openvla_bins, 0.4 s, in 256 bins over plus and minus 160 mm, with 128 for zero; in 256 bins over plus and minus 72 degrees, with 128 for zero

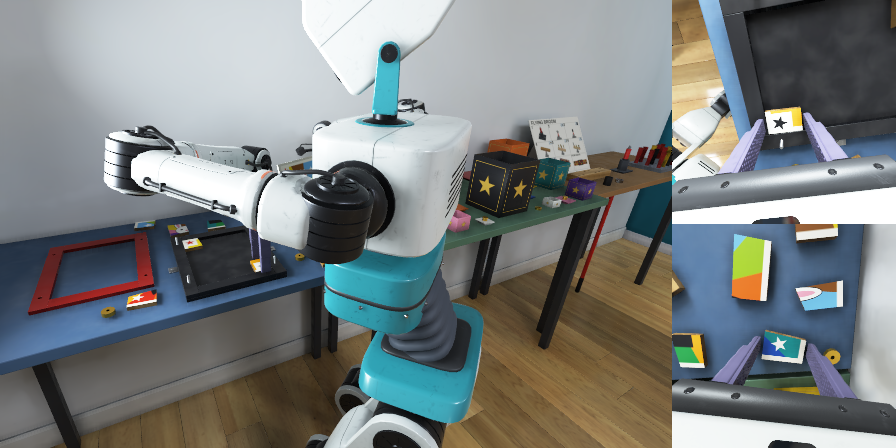R -50 -85 1347, -3 91 42, -27 -41 87, 76. L -191 92 921, -2 91 42, -47 -38 80, 64. Base. Camera 1323, 3 -91 -42

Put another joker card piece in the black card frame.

128 120 125 128 128 128 124 128 122 124 128 128 128 128 128 128 128
